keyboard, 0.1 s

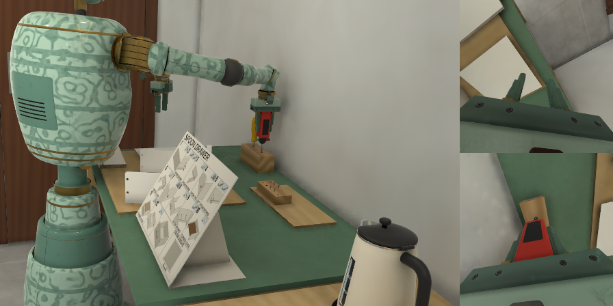R 166 474 1987, 0 100 1, -94 0 -33, 42. L -263 459 2168, 1 100 0, 41 -1 91, 44. Base. Camera 644, 2 28 96, 100 -7 0

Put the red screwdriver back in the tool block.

R> f4 x10
